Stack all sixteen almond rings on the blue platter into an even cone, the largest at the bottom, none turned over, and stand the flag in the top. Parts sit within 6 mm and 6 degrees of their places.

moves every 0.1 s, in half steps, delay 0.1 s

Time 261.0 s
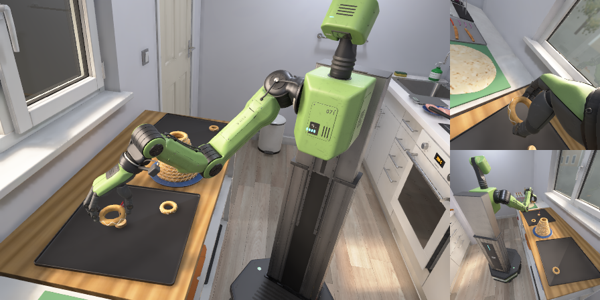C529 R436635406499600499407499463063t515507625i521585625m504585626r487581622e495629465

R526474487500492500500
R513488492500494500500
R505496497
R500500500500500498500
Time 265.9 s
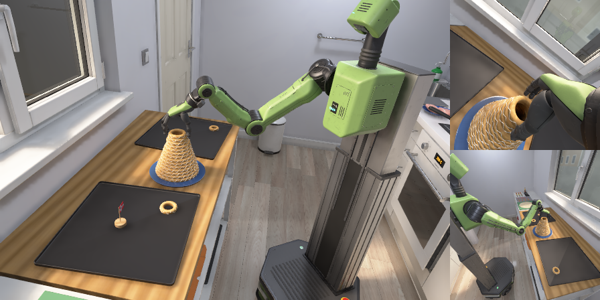C529 R463637529500600500401500511081t515499625i521594625m504595626r487595622e542631551

R500496498i500501500
R500480498
R500466500
R502460500
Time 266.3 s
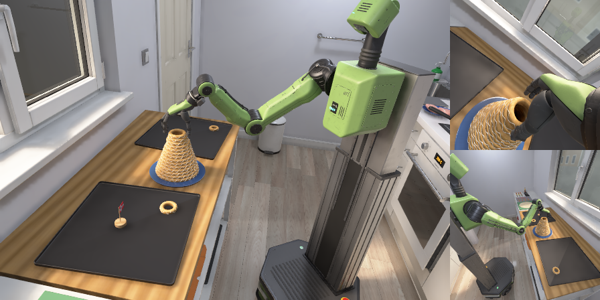C529 R463634529499600500401499511081t515499625i521595625m504595626r487596622e541630550

R502464500
R500478500500500500500
hold
hold
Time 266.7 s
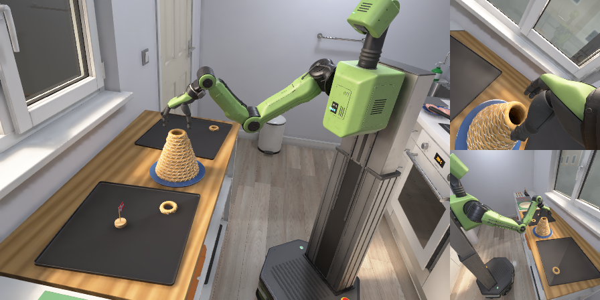C529 R463628529499600500401499511081t515499625i521595625m504595626r487596622e539627550

hold
hold
R501502480500492500500t500504500i500496500m500496500r500496500
R500506456500484500500t500509501i499495501m500497500
R501520436500478500500t500502500i500497500r500497500
